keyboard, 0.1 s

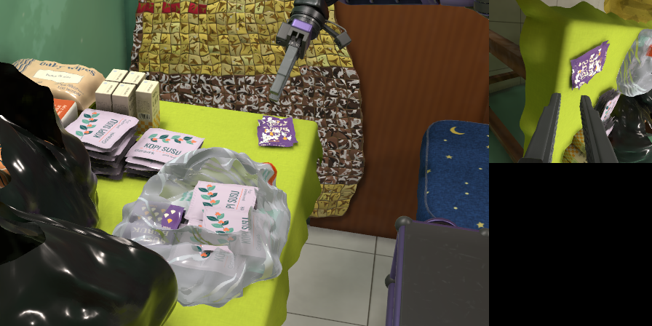R 84 687 1294, -36 61 -71, -3 -77 -64, 24. Camera 724, 2 55 84, 100 -3 0

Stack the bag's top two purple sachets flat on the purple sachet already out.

> r15 w2 z4
